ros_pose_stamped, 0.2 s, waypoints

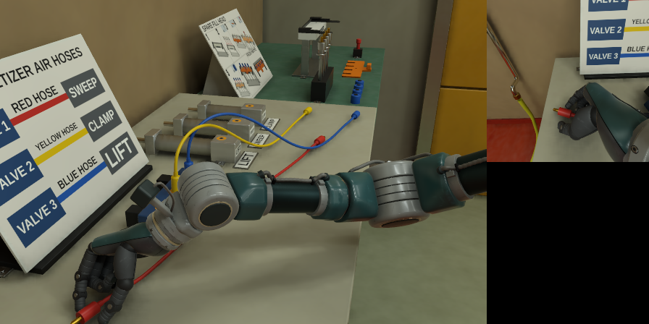R 751 -82 864, 28 54 -79, 89 -46 0, 18, tips 16 24 124, 15 70 126, 6 44 74, -10 40 66, -22 39 59. Base. Camera 484 447 1332, 10 -91 -41, -99 -10 -1
pose: {position: {x: 0.7512, y: -0.0820, z: 0.8643}, orientation: {x: -0.810, y: -0.491, z: -0.275, w: 0.168}}
gripper: {position: 0.0181}
thumb: {thumb_x: 0.0156, thumb_y: 0.0236, thumb_z: 0.1245}
index: {index_x: 0.0153, index_y: 0.0695, index_z: 0.1259}
middle: {middle_x: 0.0065, middle_y: 0.0439, middle_z: 0.0744}
ring: {ring_x: -0.0099, ring_y: 0.0401, ring_z: 0.0661}
little: {little_x: -0.0217, little_y: 0.0395, little_z: 0.0593}
base: {forward: 0.0000, left: 0.0000, turn_left: 0.000}

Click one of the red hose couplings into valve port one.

pose: {position: {x: 0.7518, y: -0.0818, z: 0.8642}, orientation: {x: -0.810, y: -0.490, z: -0.274, w: 0.167}}
gripper: {position: 0.0102}
thumb: {thumb_x: 0.0146, thumb_y: 0.0283, thumb_z: 0.1244}
index: {index_x: 0.0153, index_y: 0.0625, index_z: 0.1259}
ring: {ring_x: -0.0100, ring_y: 0.0402, ring_z: 0.0655}
little: {little_x: -0.0215, little_y: 0.0394, little_z: 0.0589}
